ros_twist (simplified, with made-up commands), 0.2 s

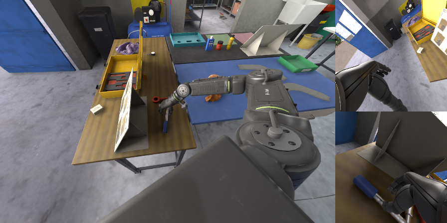R 450 -235 856, -8 5 -100, 51 86 0, 26, tips 13 20 104, 18 58 105, 3 60 105, -10 61 102, -23 62 92. L 377 413 1222, 0 0 -100, -100 0 0, 81, tips 13 10 103, 18 -89 104, 3 -89 105, -11 -90 102, -24 -88 86. Base. Head -31 54. Camera 115 -38 1414, 50 -31 -81, -52 -85 0

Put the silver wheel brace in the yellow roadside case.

right_twist: {linear: {x: 0.002, y: 0.000, z: -0.056}, angular: {x: 0.00, y: 0.00, z: 0.00}}
right_gripper: {position: 0.029}
right_thumb: {thumb_x: 0.000, thumb_y: 0.000, thumb_z: 0.000}
right_index: {index_x: 0.000, index_y: 0.000, index_z: 0.000}
right_middle: {middle_x: 0.000, middle_y: 0.000, middle_z: 0.000}
right_ring: {ring_x: 0.000, ring_y: 0.000, ring_z: 0.000}
right_little: {little_x: 0.000, little_y: 0.000, little_z: 0.000}
left_twist: {linear: {x: 0.000, y: 0.000, z: 0.000}, angular: {x: 0.00, y: 0.00, z: 0.00}}
left_gripper: {position: 0.081}
left_thumb: {thumb_x: 0.000, thumb_y: 0.000, thumb_z: 0.000}
left_index: {index_x: 0.000, index_y: 0.000, index_z: 0.000}
left_middle: {middle_x: 0.000, middle_y: 0.000, middle_z: 0.000}
left_ring: {ring_x: 0.000, ring_y: 0.000, ring_z: 0.000}
left_little: {little_x: 0.000, little_y: 0.000, little_z: 0.000}
cmd_vel: {linear: {x: 0.000, y: 0.000}, angular: {z: 0.00}}
head: {pan: 0.00, tilt: 0.00}
